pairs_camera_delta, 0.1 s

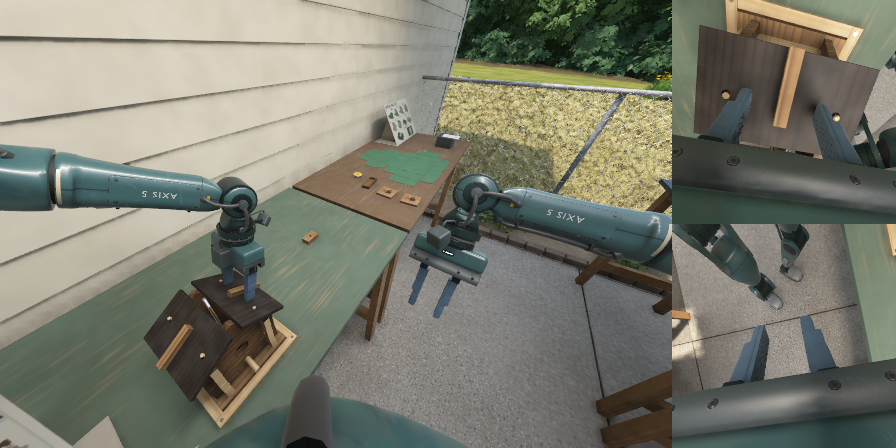R 165 146 410, -29 93 21, -81 -36 46, 34. L -214 137 493, -16 89 43, 82 36 -45, 64. Base. Head -5 38. Camera 592, 0 -79 -62

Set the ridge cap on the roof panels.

L: position x=+2 y=-5 z=-2 rotation rx=+0.0 ry=+0.0 rz=+0.1
